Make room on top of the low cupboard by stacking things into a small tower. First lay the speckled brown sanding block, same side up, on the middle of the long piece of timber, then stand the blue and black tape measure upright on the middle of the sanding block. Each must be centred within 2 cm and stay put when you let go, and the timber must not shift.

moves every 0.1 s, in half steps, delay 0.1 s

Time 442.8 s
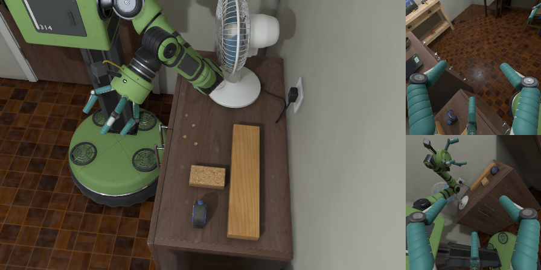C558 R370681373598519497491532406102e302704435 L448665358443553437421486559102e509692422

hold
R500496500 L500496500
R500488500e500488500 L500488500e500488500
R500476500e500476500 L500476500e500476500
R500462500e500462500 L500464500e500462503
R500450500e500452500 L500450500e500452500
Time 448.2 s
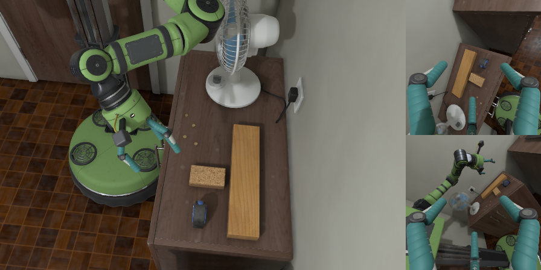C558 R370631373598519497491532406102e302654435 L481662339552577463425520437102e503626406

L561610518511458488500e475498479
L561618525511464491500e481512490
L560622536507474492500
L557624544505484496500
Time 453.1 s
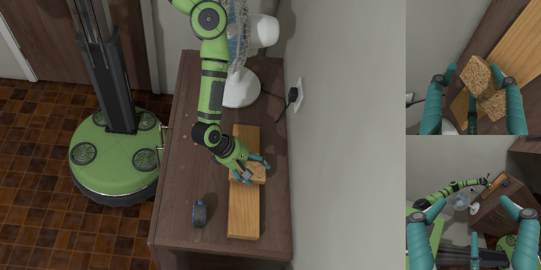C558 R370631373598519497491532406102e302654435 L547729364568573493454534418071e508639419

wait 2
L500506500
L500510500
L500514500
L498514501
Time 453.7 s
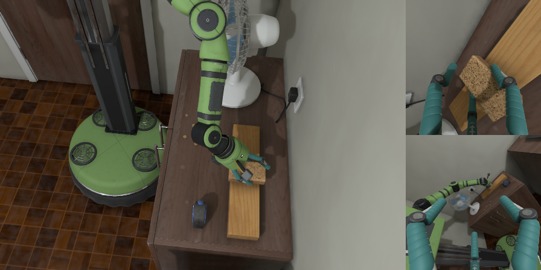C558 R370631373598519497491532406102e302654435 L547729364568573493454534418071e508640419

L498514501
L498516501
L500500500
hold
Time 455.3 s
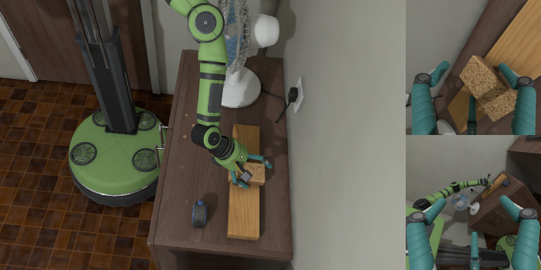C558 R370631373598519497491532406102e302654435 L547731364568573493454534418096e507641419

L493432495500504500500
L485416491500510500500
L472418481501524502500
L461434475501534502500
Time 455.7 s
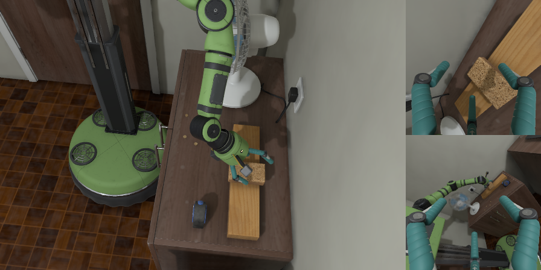C558 R370631373598519497491532406102e302654435 L545720363567573490452534419097e512635421

L456456471501542502500
L456472471503546500500
L457484473503548500500
L460490473501548502500
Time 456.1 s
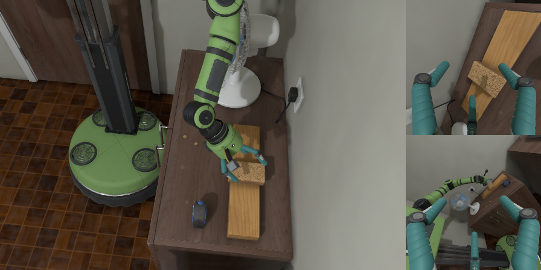C558 R370631373598519497491532406102e302654435 L539713358563574476434534433096e517629426

L461496475501548502500
L463498476501546502500
L463500476501546502500
L465498476501546502500
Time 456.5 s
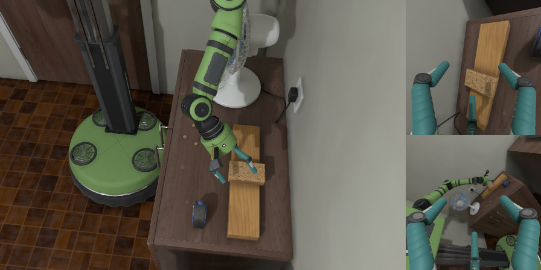C558 R370631373598519497491532406102e302654435 L532712354554575461418534453096e519626428

L463500476501548502500
L465500476501548502500
L464502478501548502500
L464504478501548502500
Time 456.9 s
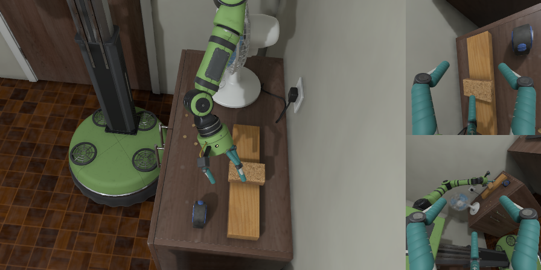C558 R370631373598519497491532406102e302654435 L526712350541575449409534477096e521625431

L464504478501548502500
L464506478501548502500
L463506476501546502500
L461506475501546502500e497494490
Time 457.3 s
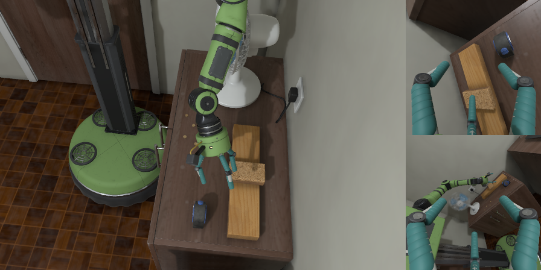C558 R370631373598519497491532406102e302654435 L520712347525576440406534503096e522624432

L457510473501546502500e493494482
L456512471501548502500
L452520469501548502500
L451524465501544502500
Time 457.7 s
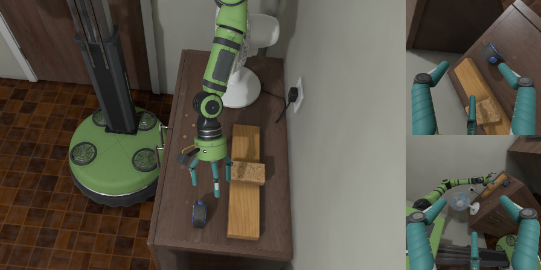C558 R370631373598519497491532406102e302654435 L514714343510577437409533525096e521623430

L455530464501536502500
L464534465501524502500
L478526476500514500500
hold
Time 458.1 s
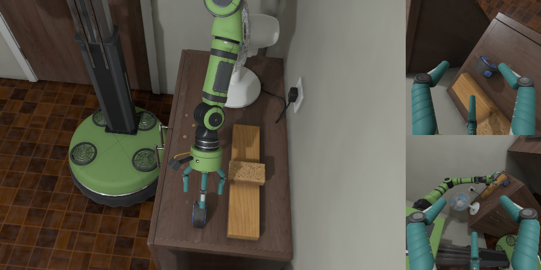C558 R370631373598519497491532406102e302654435 L506719337495577437417532546096e517625422

L497504497
hold
hold
hold
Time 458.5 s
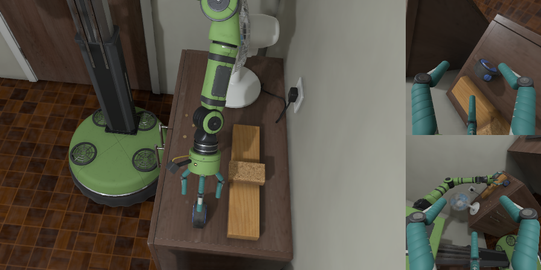C558 R370631373598519497491532406102e302654435 L505720336494577437418532547097e515626420

L499520493500498500466
L500538484
L498560476
L499568470
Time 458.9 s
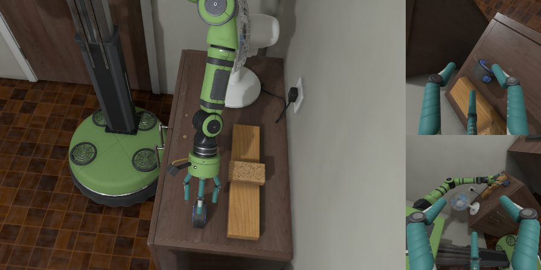C558 R370631373598519497491532406102e302654435 L505724334494577437417532547065e513628419

L499566473
L500552477
L499532486
hold
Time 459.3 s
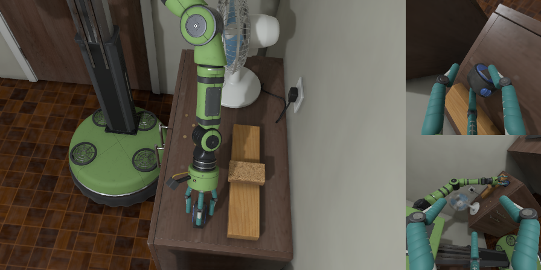C558 R370631373598519497491532406102e302654435 L505734330494577437417532547062e504636412

hold
hold
hold
hold
L500500500500500500460
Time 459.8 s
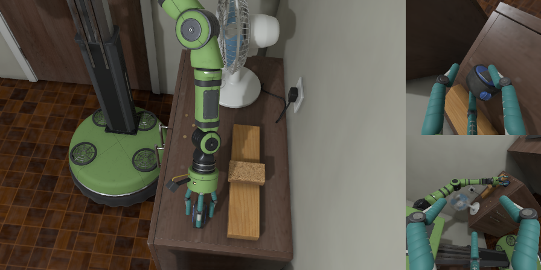C558 R370631373598519497491532406102e302654435 L505735330494577436417532546062e501638411

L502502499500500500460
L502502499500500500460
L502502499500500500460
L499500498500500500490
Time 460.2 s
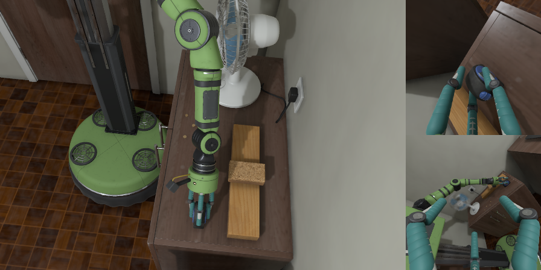C558 R370631373598519497491532406102e302654435 L505735329494577436417532546038e501638411

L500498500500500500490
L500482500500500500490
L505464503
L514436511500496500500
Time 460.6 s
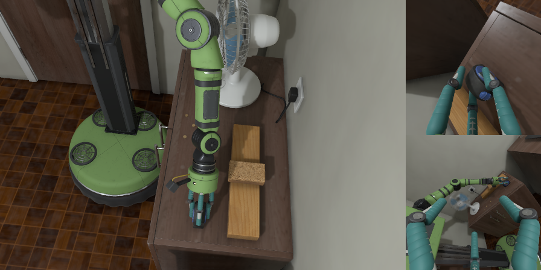C558 R370631373598519497491532406102e302654435 L505735330494577437417532546038e502638411

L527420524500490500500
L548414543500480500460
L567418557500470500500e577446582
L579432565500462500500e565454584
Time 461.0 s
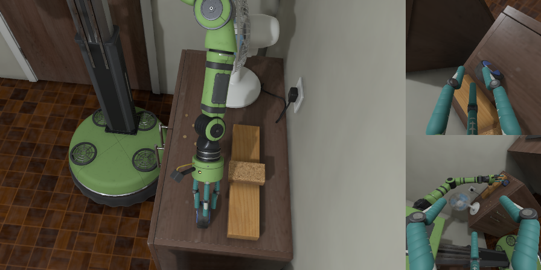C558 R370631373598519497491532406102e302654435 L510722334499577436414532540039e512629417

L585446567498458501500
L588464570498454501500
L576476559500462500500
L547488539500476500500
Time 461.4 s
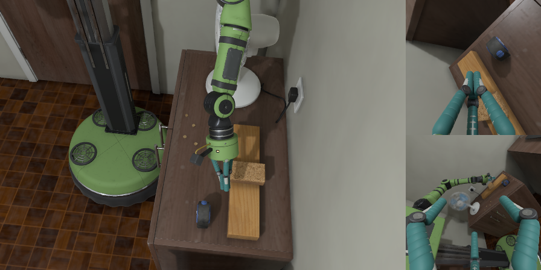C558 R370631373598519497491532406102e302654435 L524713345514577438407532519002e521623430

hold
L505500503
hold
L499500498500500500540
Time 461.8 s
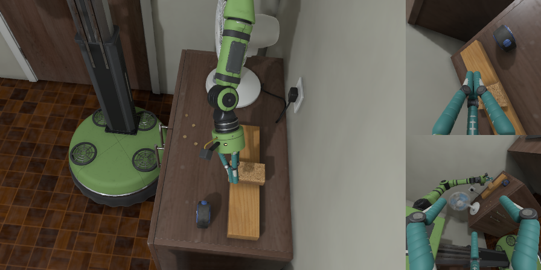C558 R370631373598519497491532406102e302654435 L529712348518577439406532512002e523621434

L487502493500506500540
L469504484500514500540
L448508470500528500540
L432512460500536500518
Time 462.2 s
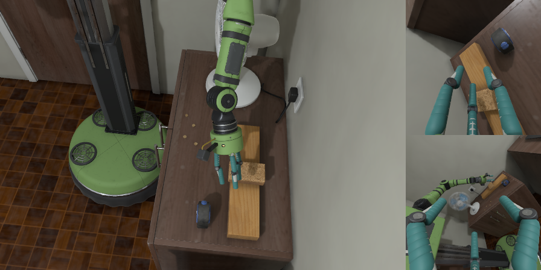C558 R370631373598519497491532406102e302654435 L526713347516577438407532516049e523621434

L424518454500542500500
L423526452500540500500
L435532455500532500500
L451536462500522500500
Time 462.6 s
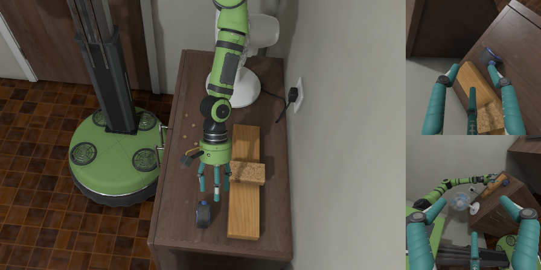C558 R370631373598519497491532406102e302654435 L514716340502577436413532536062e520624428

L471530474
hold
hold
hold
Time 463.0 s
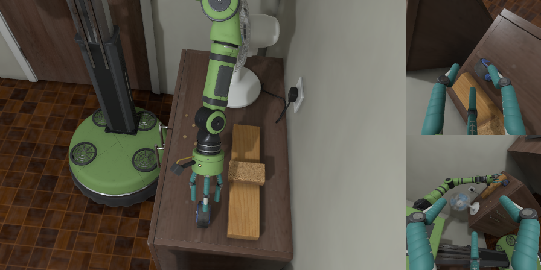C558 R370631373598519497491532406102e302654435 L509720335497577436415532543062e515627421

hold
hold
L499518493
L499538483
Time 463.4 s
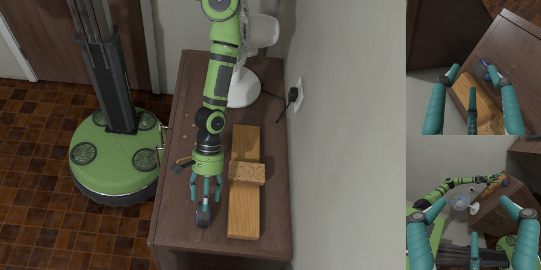C558 R370631373598519497491532406102e302654435 L509720335497577436415532543062e515627421

L498560476
L499570470
L500566474
L500552477
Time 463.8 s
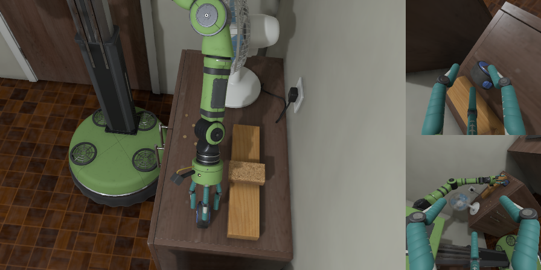C558 R370631373598519497491532406102e302654435 L509730332497577437415532543062e509633416

L500530484
hold
hold
hold
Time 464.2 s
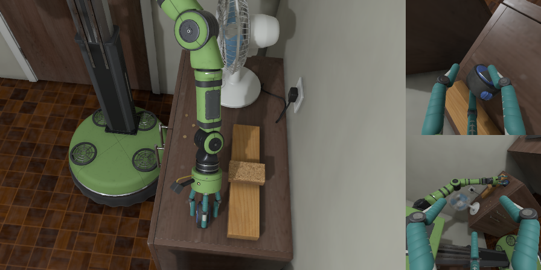C558 R370631373598519497491532406102e302654435 L508735329497577436415532543062e501638411

hold
L499500498500500500460
L499502498500500500460
L499502498500500500460
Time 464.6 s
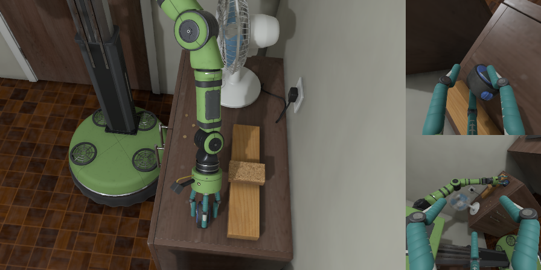C558 R370631373598519497491532406102e302654435 L508735329497577436415532542049e501638410

L500502500500500500461
hold
L500498500
L501482502
L507460505500498500500
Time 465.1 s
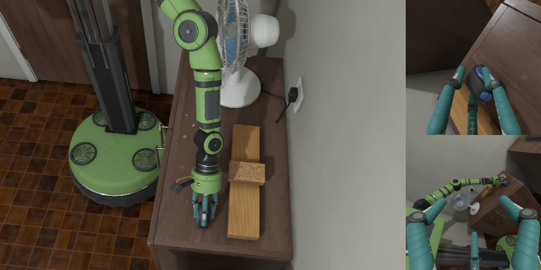C558 R370631373598519497491532406102e302654435 L508735329497577436415532542038e500638410

L520428515500494500500
L534408532500486500500e582430557
L556402553501474502500e588436580
L574410569498464501500e581440594
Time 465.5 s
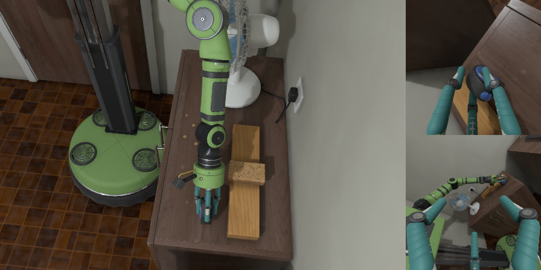C558 R370631373598519497491532406102e302654435 L511727331499577437414532540038e509631415

L590428579498456501500e568456597
L596448584500454500500e552462586
L599466587500454500500e540468571
L598482586500456500500
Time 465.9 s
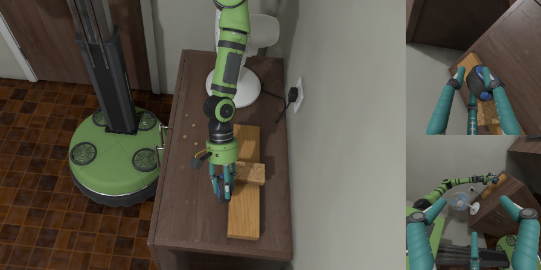C558 R370631373598519497491532406102e302654435 L524714343513577438407532520038e521623430

L588498580499466498500
L575508568500474500500
L554518551
L538524534500492500500
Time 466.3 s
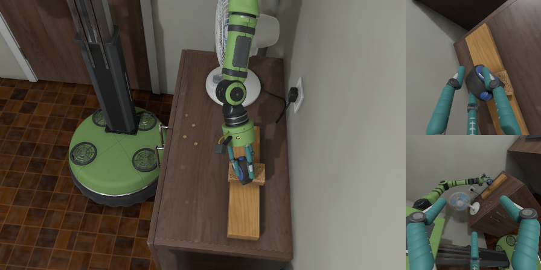C558 R370631373598519497491532406102e302654435 L539713356526577442405532500038e525619439

L518520519
hold
hold
L500498503
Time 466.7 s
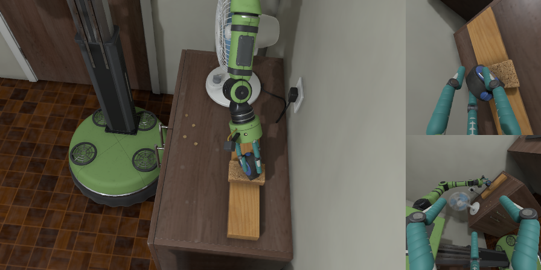C558 R370631373598519497491532406102e302654435 L544716360528577443405532497038e525620440

hold
hold
L500500500
L500506500
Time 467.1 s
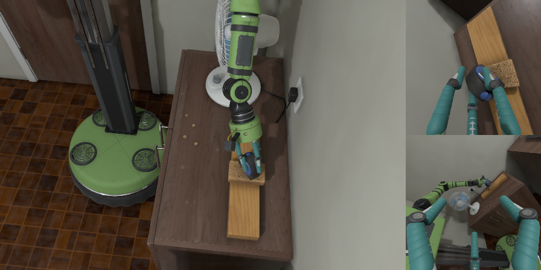C558 R370631373598519497491532406102e302654435 L544716360528577443405532497038e526620440

L500510500
L498514501
L498514501
L498514501
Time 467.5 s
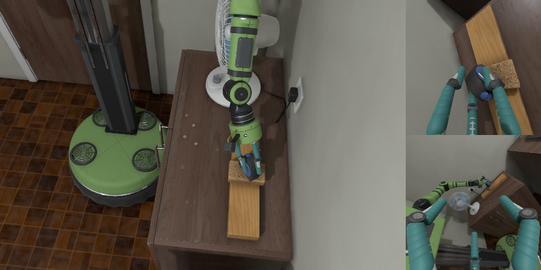C558 R370631373598519497491532406102e302654435 L544718360528577443405532497038e525621439

L498498501
hold
hold
hold
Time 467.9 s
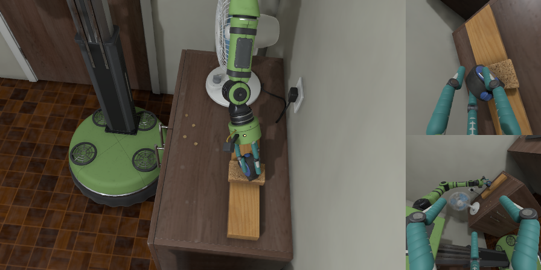C558 R370631373598519497491532406102e302654435 L544718360528577443405532497038e525621439

hold
hold
L500500500500500500531
hold
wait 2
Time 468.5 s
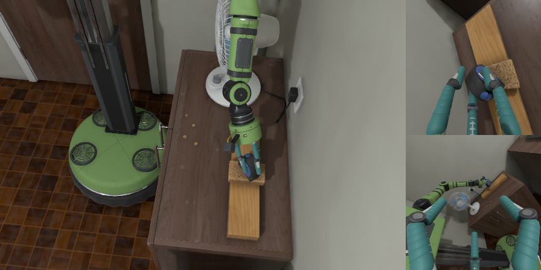C558 R370631373598519497491532406102e302654435 L544718360528577443405532497038e525621439

hold
hold
hold
hold
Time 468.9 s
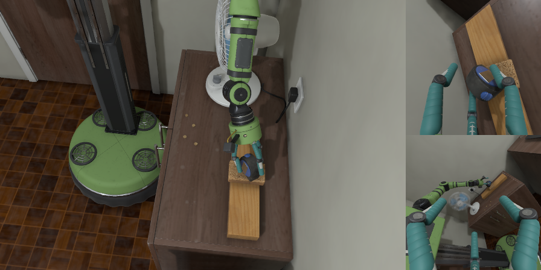C558 R370631373598519497491532406102e302654435 L544718360528577443405532497069e525621439

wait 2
L497484505
L494466512
L489442522
L487424529
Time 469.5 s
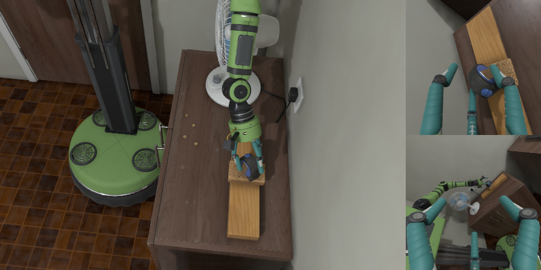C558 R370631373598519497491532406102e302654435 L544715361528577443405532497069e526620440

L482408532
L481398531
L480398526
L482406519
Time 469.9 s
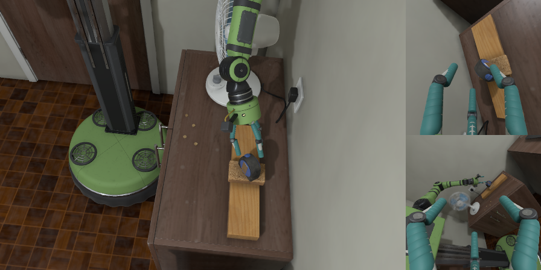C558 R370631373598519497491532406102e302654435 L541700367528577443405532496069e529610449

L486420511
L491436505
L496458501
hold
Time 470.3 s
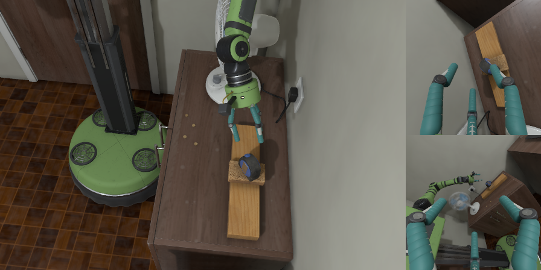C558 R370631373598519497491532406102e302654435 L539687369528577443405532496069e530603457

hold
hold
hold
hold
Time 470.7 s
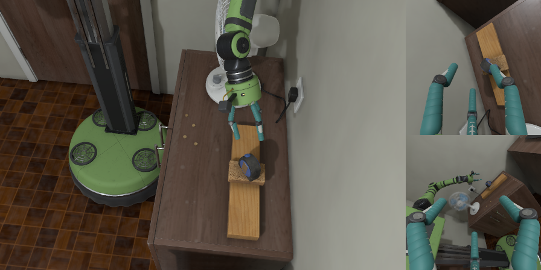C558 R370631373598519497491532406102e302654435 L539686369528577443405532497069e530602458

hold
hold
hold
hold
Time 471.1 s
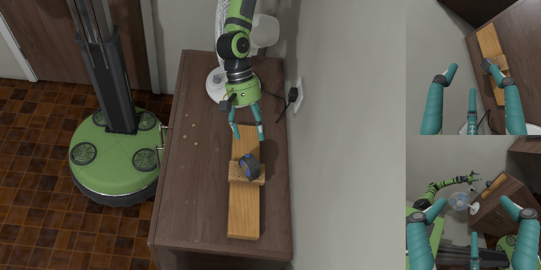C558 R370631373598519497491532406102e302654435 L539686369528577443405532497069e530602458

hold
hold
hold
hold
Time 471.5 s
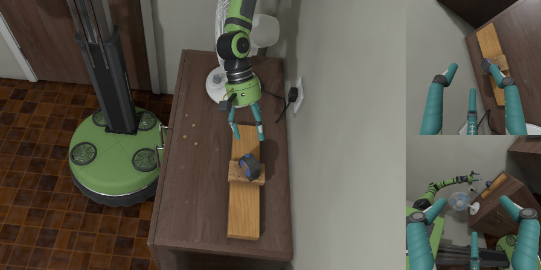C558 R370631373598519497491532406102e302654435 L539686369528577443405532497069e530602458

done
